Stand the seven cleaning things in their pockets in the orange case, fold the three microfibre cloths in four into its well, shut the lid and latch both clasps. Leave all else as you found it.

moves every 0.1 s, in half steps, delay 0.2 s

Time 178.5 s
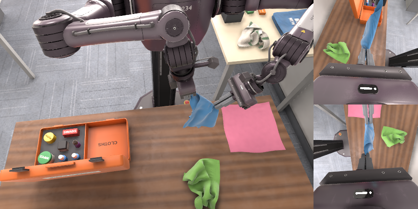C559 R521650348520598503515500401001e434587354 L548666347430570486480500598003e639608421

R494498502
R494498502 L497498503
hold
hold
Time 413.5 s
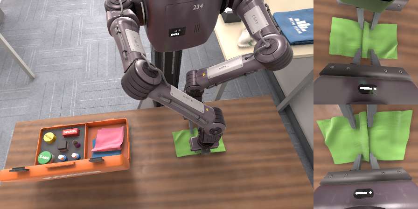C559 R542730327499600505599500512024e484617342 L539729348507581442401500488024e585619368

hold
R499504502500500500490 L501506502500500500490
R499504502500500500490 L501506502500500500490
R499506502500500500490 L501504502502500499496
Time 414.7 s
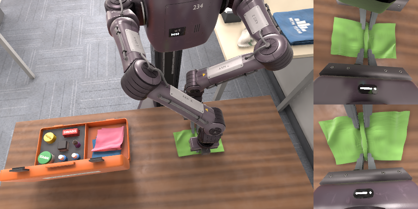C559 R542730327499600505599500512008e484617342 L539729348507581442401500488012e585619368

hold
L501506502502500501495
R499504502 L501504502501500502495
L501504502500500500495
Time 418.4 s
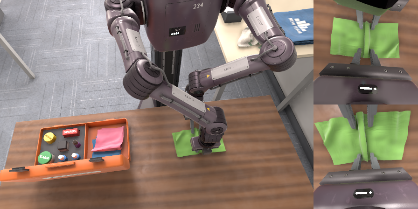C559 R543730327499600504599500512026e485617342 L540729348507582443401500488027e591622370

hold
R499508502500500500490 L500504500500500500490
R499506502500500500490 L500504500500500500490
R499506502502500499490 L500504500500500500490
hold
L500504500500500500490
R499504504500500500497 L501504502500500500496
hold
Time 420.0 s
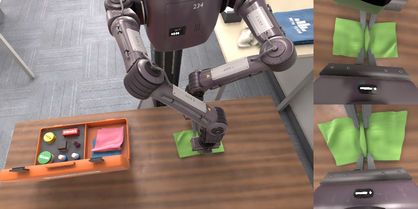C559 R543730327499600504599500512009e485617342 L540729348506581442401500488009e591622370

hold
L501504502
hold
hold
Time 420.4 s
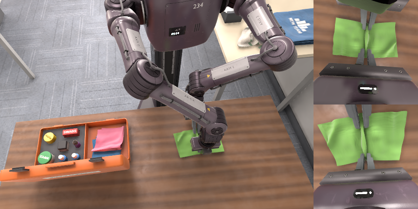C559 R543730327499600505599500512008e485617342 L540729348506581442401500488009e591622370

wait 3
L499502504
L500500506502498499518
L500498506
L499496504
L495496504
L493498504
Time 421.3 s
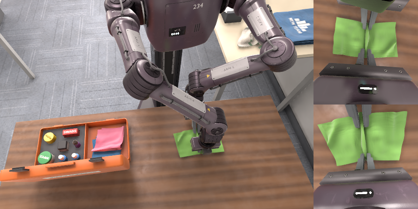C559 R543730327499600505599500512008e485617342 L540729348507582443401500488009e591622370

L494500502
L494500500
L496498499
hold
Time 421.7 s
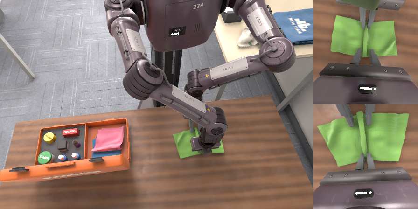C559 R543730327499600505599500512007e485617342 L539729349507582443401500488027e590623370

L500500500
L501502502
L499502502
hold
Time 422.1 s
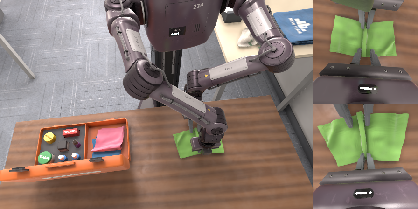C559 R543730327499600505599500512007e485617342 L539729348507582443401500488027e590623370

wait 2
L500502500
hold
L500502500
hold
L500504500
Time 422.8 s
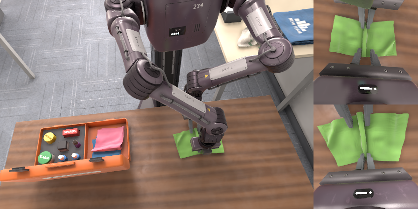C559 R543730327499600505599500512007e485617342 L538729348507582443401500488027e590623370

hold
hold
L500504500500500500490
L500504500500500500490
L500504500500500500490
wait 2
L501504502500500500496
hold
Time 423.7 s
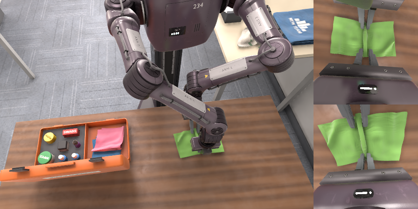C559 R543730327499600505599500512007e485617342 L538729348507581442401500488018e590623370

hold
L500504500502500499493
L500504500502500499493
L501504502500500500495
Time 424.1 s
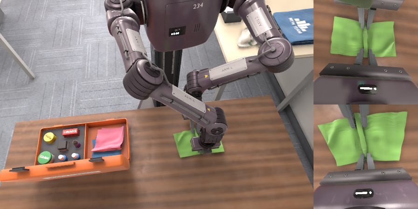C559 R543730327499600505599500512007e485617342 L539729348507581442401500488006e590623370

hold
hold
L500506500
hold
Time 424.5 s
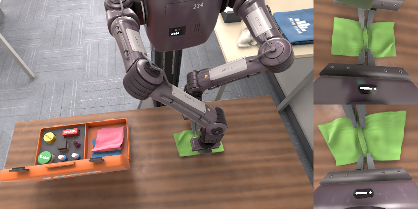C559 R543730327499600505599500512007e485617342 L539729348507581442401500488004e590623370

L499504502
hold
hold
L501506502
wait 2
R497492505500498500500 L501492502502498501500
R497478503500496500500 L501480502
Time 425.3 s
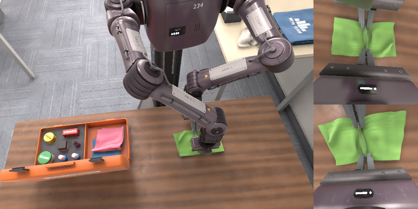C559 R543730327499600505599500512007e485617342 L539729348507581442401500488003e590624370

R498468501500496500500 L500468500502496499500
R499464502500496500500 L501464504
R499464504500496500500 L499466504500496500500
R499470502500496500500 L501470502500496500500
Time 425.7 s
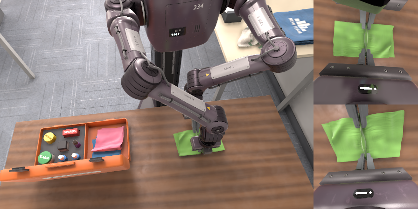C559 R543726327499600505599500514007e483613342 L539724348508582444401500486003e592621370

R498482501 L501482502
hold
hold
hold
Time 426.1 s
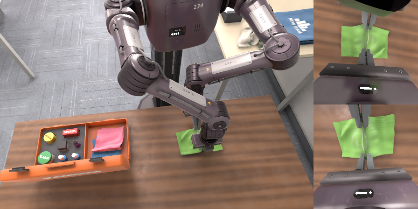C559 R542720327499600505599500516007e482610342 L539719348509582444401500484003e592619370

R499488504 L499488502
R499474504 L499474502
R499462502500502500500 L501462504500502500500
R496452501500504500500 L499452504499504498500e507466502
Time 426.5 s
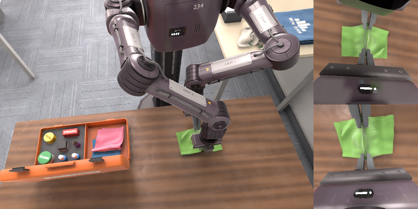C559 R542719327499600505599500516007e482609342 L539717348509582444401500484003e592618370

R497448503501504502500 L499448504e496452501
R497448503501504502500 L499448504500504500500e497438503
R493454506500508500500 L498454507500508500500e508446508
R486458508500514500500 L496460509500512500500
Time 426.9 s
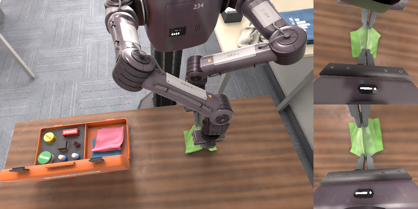C559 R542709327499600505599501514007e479602342 L539707348508582444401500486003e592607370

R478468517501522502500 L494470516501520502500
R471476523501528504500 L491476519499528504500e565496524
R468480526501530504500 L489480522499532504500
R465482524501532504500 L490480524501532504500
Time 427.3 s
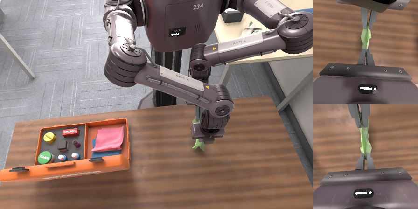C559 R538700329499600505600501500006e472599341 L538699351500582443400499499003e600602374

R466482526502532506500 L488480524501532504500
R464482529502532506500 L488482524502532506500
R464488535502532506490e473496501 L485490527504532505500
R466496541504530507500e475498501 L481496528504532507500
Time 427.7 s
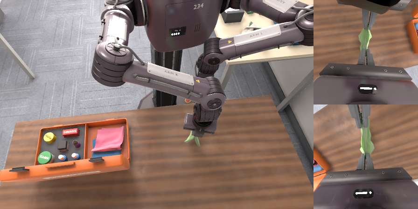C559 R531696335497600507597505476003e464598341 L536695355484582446403496523003e613600381

R465500545508530508500e482490503 L479500529507532509500
R463502547508530508500e480490503 L477502531508532508500
R464504549508530506500e473502501 L478504533508532506500
R464504549508530506500 L478504533508532506500
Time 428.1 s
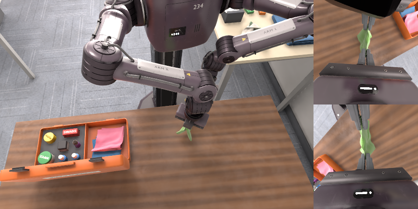C559 R523695344494599512588511454003e459596342 L532694361467583455412489546003e623601388

R463504547508530508500 L477504531507530509500
R466504549508530508500 L479504531507530509500
R466502549508530508500 L480504533508532508500
R464502549508530508500 L480502534508532508500
